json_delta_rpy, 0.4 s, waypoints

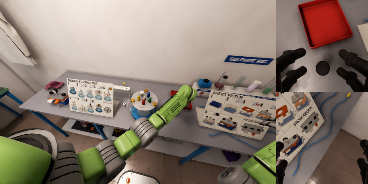R 425 -613 1119, 33 -47 -82, -82 -57 0, 126, tips 18 -74 147, 18 74 147, -18 74 147, -18 -74 147. L 650 -209 988, 51 -16 -84, -32 -95 -1, 56, tips 18 36 147, 18 -36 147, -18 -36 146, -18 36 146. Base. Camera 113 13 1571, 69 15 -70, 21 -98 0

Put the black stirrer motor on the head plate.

{"right": {"position": {"x": 0.1, "y": 0.7, "z": 0.2}, "rotation": {"roll": 0.1, "pitch": -0.2, "yaw": -0.1}, "thumb": {"thumb_x": 0.0, "thumb_y": 0.1, "thumb_z": 0.0}, "index": {"index_x": 0.0, "index_y": -0.1, "index_z": 0.0}, "middle": {"middle_x": 0.0, "middle_y": -0.1, "middle_z": 0.0}, "ring": {"ring_x": 0.0, "ring_y": 0.1, "ring_z": 0.0}}, "left": {"position": {"x": 0.1, "y": -4.0, "z": -10.5}, "rotation": {"roll": -0.6, "pitch": -0.3, "yaw": -0.3}, "thumb": {"thumb_x": 0.0, "thumb_y": -0.3, "thumb_z": 0.0}, "index": {"index_x": 0.0, "index_y": 0.2, "index_z": 0.0}, "middle": {"middle_x": 0.0, "middle_y": 0.1, "middle_z": 0.0}, "ring": {"ring_x": 0.0, "ring_y": -0.1, "ring_z": 0.0}}, "base": {"forward": 0.2, "left": -0.4, "turn_left": -0.1}}
